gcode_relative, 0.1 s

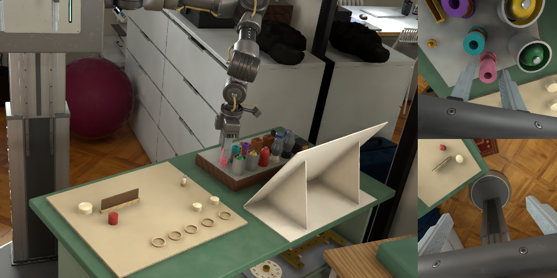R 383 -53 509, 0 0 -100, 0 -100 0, 110. L 338 538 99, -1 0 -100, 97 -25 -1, 36. Base. Camera 1734 -133 925, -82 36 -46, 34 93 12

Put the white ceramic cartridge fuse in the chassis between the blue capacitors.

T2 G91 G1 X2.3 Y-7.7 Z7.5 A0.0 B0.0 C0.3 S35.8
